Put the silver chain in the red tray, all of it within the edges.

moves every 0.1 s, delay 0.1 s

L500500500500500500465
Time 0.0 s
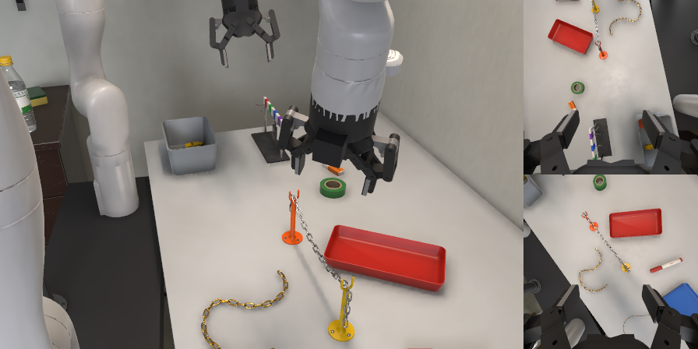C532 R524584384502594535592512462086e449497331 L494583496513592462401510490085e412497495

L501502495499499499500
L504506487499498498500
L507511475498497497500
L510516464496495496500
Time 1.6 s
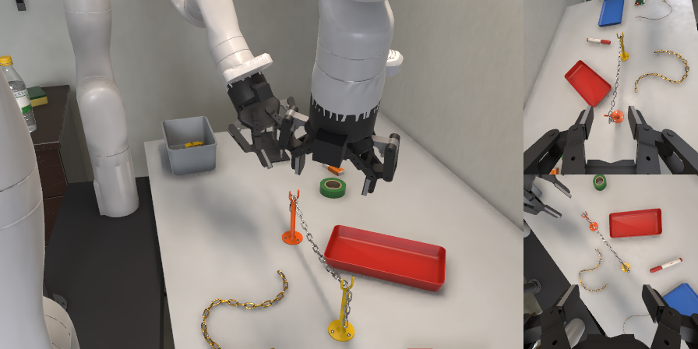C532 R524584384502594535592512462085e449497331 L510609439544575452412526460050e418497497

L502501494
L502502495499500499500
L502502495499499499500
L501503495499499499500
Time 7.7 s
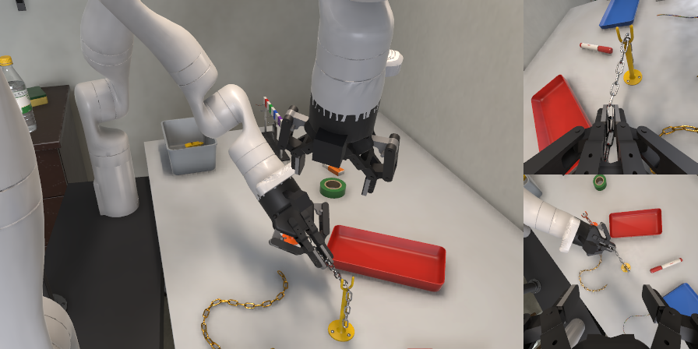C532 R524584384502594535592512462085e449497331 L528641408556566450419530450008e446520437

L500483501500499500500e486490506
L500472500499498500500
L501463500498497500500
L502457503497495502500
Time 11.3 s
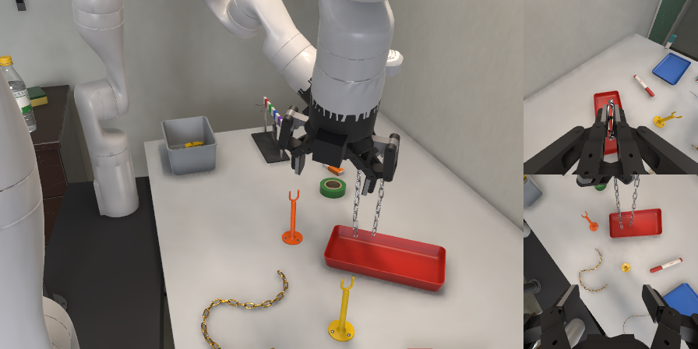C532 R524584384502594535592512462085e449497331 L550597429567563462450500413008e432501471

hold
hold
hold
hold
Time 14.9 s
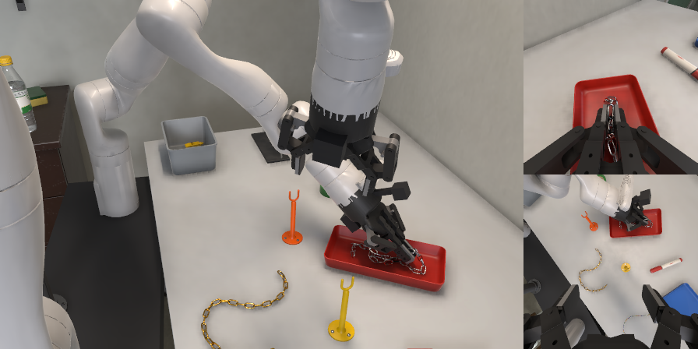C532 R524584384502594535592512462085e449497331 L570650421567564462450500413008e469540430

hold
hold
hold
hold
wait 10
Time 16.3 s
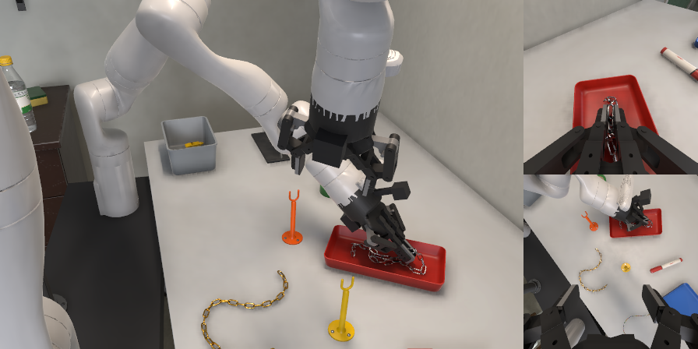C532 R524584384502594535592512462085e449497331 L570650421567564462450500413008e469540430

hold
hold
L500500500500500500528
hold
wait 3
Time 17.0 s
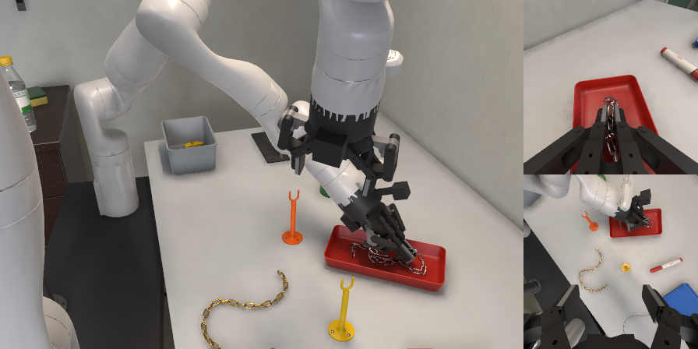C532 R524584384502594535592512462085e449497331 L570650421567564462450500413012e469540430

hold
hold
hold
hold
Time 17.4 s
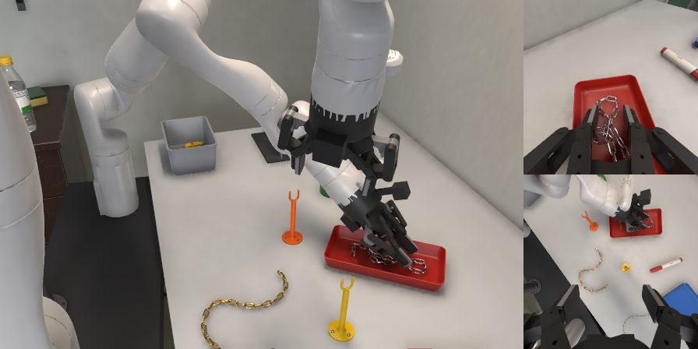C532 R524584384502594535592512462085e449497331 L570650421567564462450500413036e469540430

L498495501
L494488503
L490478506
L485471508500500500540e483469520
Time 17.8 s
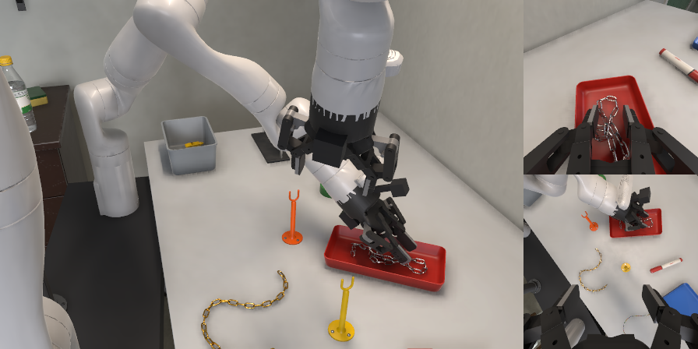C532 R524584384502594535592512462085e449497331 L568646422567564462450500413036e466535432

L483464510500500500540e478463526
L482460511500500501540e473462529
L481460511500500501540
L482462510500500500540
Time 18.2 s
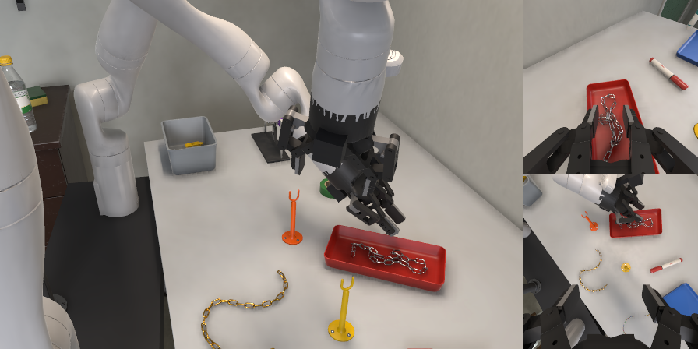C532 R524584384502594535592512462085e449497331 L560630427567564461450500413042e455519444

L486470508501500500537
L491479506
L495489502
hold
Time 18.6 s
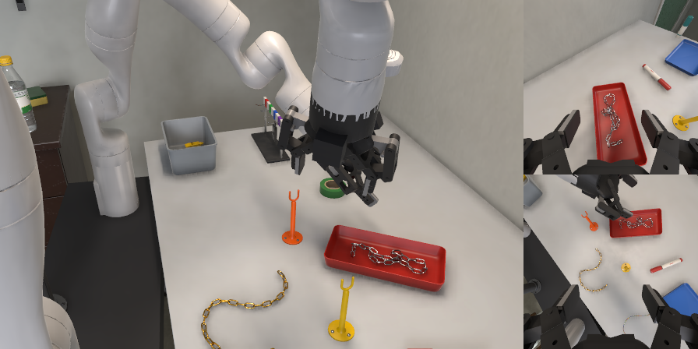C532 R524584384502594535592512462085e449497331 L555619430567564462450500413085e446511453

hold
hold
hold
hold
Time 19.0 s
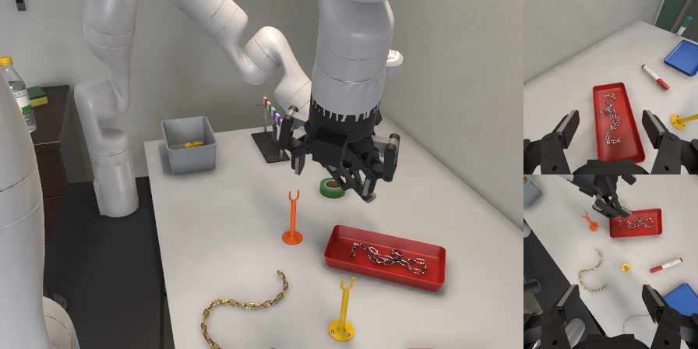C532 R524584384502594535592512462085e449497331 L555618430567564462450500413085e446511453

hold
hold
hold
hold
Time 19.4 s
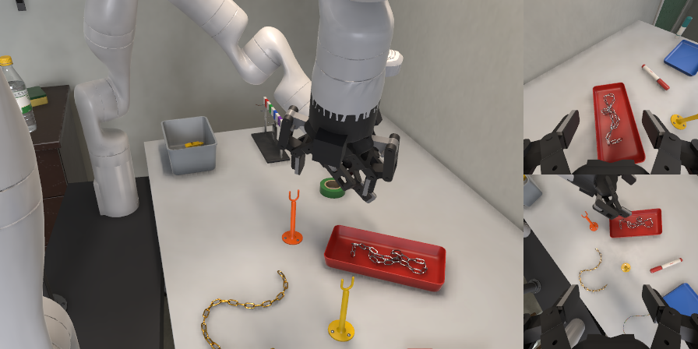C532 R524584384502594535592512462085e449497331 L555618430567564462450500413085e446511453

hold
hold
hold
hold
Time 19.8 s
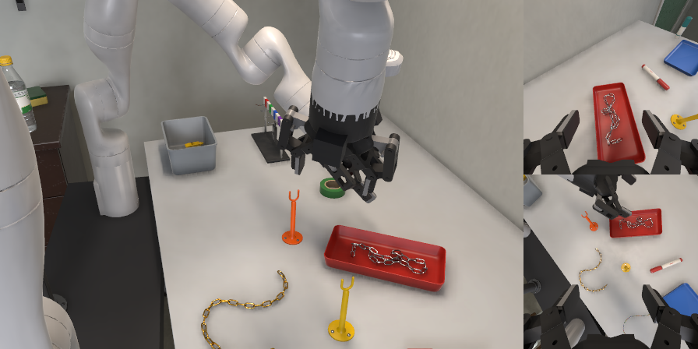C532 R524584384502594535592512462085e449497331 L555618430567564462450500413085e446511453

done
